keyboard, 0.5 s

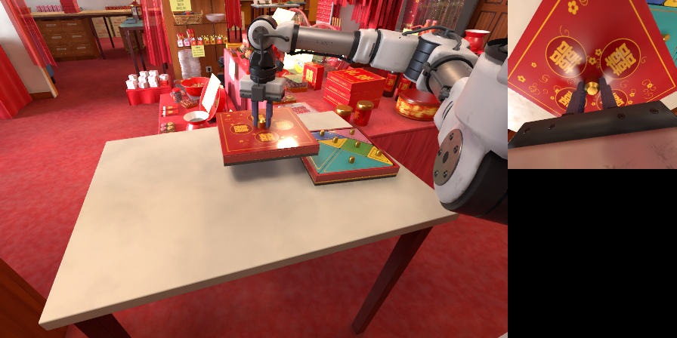R 20 319 639, 0 100 0, 95 0 -32, 25. Base. Camera 441, -1 61 79, 100 1 0

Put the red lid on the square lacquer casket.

> d134 s3 e1 x25
